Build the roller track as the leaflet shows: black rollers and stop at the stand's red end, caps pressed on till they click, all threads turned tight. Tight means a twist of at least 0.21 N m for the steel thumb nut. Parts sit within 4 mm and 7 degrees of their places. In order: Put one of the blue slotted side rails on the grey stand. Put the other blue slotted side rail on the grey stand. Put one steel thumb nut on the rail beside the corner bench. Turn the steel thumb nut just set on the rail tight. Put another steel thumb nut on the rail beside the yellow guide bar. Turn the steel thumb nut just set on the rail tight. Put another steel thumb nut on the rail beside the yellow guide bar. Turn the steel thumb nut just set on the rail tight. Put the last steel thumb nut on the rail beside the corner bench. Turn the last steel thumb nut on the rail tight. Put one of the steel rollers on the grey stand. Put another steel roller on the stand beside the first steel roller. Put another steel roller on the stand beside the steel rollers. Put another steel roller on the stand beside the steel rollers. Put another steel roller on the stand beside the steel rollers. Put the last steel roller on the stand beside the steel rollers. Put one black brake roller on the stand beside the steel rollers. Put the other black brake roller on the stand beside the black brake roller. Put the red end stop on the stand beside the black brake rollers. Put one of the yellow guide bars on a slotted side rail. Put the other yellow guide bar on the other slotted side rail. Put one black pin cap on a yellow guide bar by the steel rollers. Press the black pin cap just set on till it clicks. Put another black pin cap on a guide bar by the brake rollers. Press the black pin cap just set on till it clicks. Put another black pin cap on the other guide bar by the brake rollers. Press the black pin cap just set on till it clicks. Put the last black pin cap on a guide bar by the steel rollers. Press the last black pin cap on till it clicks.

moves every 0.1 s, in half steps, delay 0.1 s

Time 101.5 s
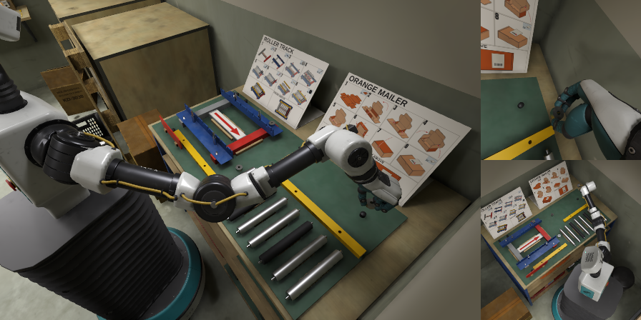C547 R578644341500600500598500480019t515529624i523565625m506562625r490543556l478542551e477621335

R496458499t500511497e498452513
R496458499e498452513
R496460499e497452511
R496460499e497452511
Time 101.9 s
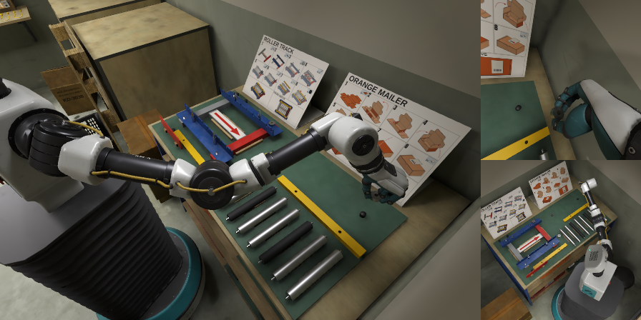C547 R578635341500600500598500480019t514529624i523565625m506562625r490543556l478542551e476611337

R494470502e497456511
R494484502e499470509
hold
hold
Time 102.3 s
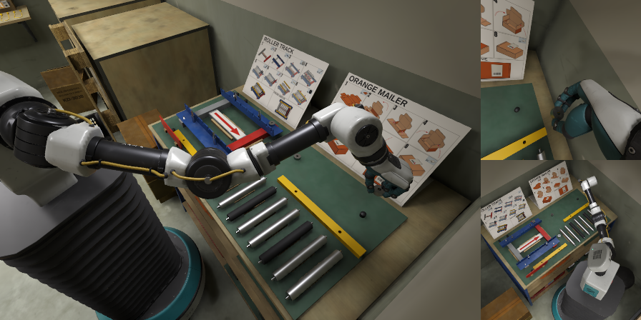C547 R578631341500600500598500480019t514529624i523565625m506562625r490543556l478542551e476603339

hold
hold
R490494501
R469504521500508500500
